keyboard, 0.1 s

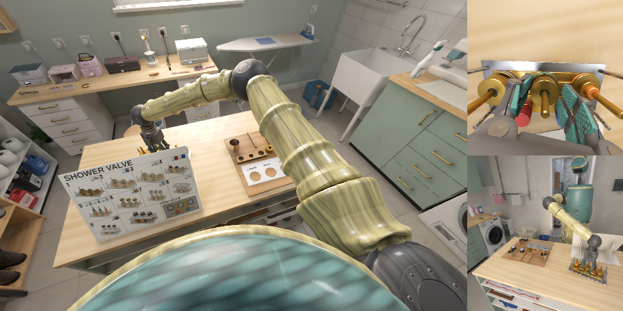R -374 687 596, 2 100 0, 98 -2 -18, 56. Base. Head -16 50. Camera 1614, 0 77 64, 100 0 0

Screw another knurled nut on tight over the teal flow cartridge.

> q11
